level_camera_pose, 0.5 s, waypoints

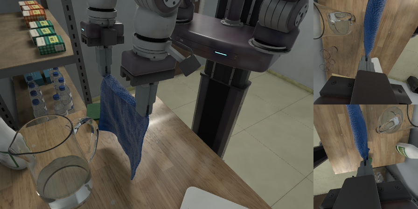R -135 276 501, -7 99 -11, -81 -12 -57, 4. L -19 278 341, -10 99 -8, 81 13 57, 4. Camera 532, 2 62 79, 100 -3 0
R466569375493599489419488443004 L495569335490599492581513557004

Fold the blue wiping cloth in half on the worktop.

R484586386495599491418491444006 L513587346492599494582510557005
